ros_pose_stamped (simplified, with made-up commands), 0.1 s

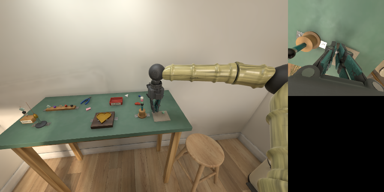R 665 -156 46, 0 0 -100, 9 -100 0, 9. Camera 139 -13 469, 84 -12 -53, -14 -99 0
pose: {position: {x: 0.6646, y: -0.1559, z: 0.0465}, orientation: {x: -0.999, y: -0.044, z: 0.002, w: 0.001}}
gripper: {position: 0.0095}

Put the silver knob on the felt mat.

pose: {position: {x: 0.6649, y: -0.1557, z: 0.0441}, orientation: {x: -0.999, y: -0.045, z: 0.002, w: 0.001}}
gripper: {position: 0.0066}
